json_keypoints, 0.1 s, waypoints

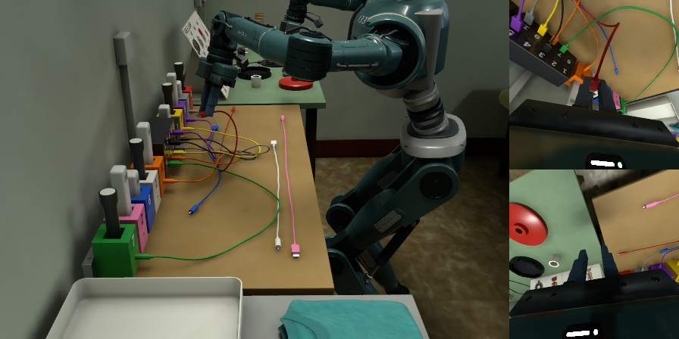R 402 -317 181, 21 3 -98, -15 99 -1, 26. L 465 354 200, 23 26 -94, -76 65 0, 16. Base. Camera 24 1534 638, 24 -87 -43, -97 -25 -2
{"right": {"points": [376.0, -320.4, 297.9, 405.0, -339.7, 180.9, 398.2, -294.7, 180.6]}, "left": {"points": [437.4, 322.5, 312.5, 451.0, 365.7, 200.0, 478.2, 342.6, 200.0]}, "base": [0.0, 0.0, 0.000]}

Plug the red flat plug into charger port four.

{"right": {"points": [376.8, -321.3, 297.7, 405.8, -340.5, 180.6, 399.0, -295.5, 180.4]}, "left": {"points": [472.5, 255.0, 289.8, 502.2, 285.0, 177.0, 513.1, 267.7, 177.1]}, "base": [0.1, -0.3, 0.000]}
